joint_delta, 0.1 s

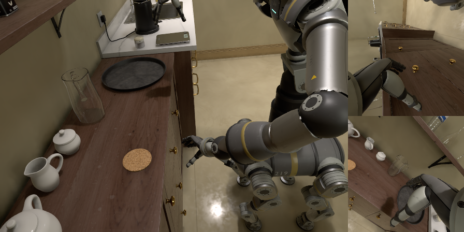R joints 106 20 -68 108 65 -107 79, 531 18 598, 0 0 -100, 100 0 0, 81, tips 13 -10 103, 18 89 104, 3 90 105, -11 90 102, -24 88 86. L joints 66 72 -106 102 32 9 -30, 497 282 183, 71 -1 -71, 1 100 0, 81, tips 12 11 103, 17 -89 104, 4 -90 106, -13 -89 103, -23 -85 88. Torso joints 261. Camera 457 884 860, 10 -77 -63, -99 -4 -11

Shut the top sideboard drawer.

L437553558569518480454500t500500500i500500500m500500500r502499500l499498498
